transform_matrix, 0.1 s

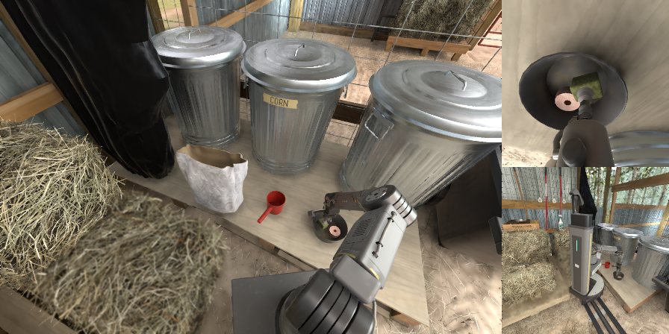R 481 -273 60, -1 0 -100, 96 27 0, 0. Base. Head -6 48. Camera 18 144 1038, 66 -7 -74, -10 -99 0
matrix: -0.272 0.962 -0.005 0.481 0.962 0.272 0.002 -0.273 0.003 -0.005 -1.000 0.060; gripper: 0.000
base: 0.000 0.000 0.000
head: -0.101 0.840

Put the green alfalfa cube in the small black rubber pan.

matrix: -0.272 0.962 -0.002 0.482 0.962 0.272 0.000 -0.272 0.000 -0.002 -1.000 0.044
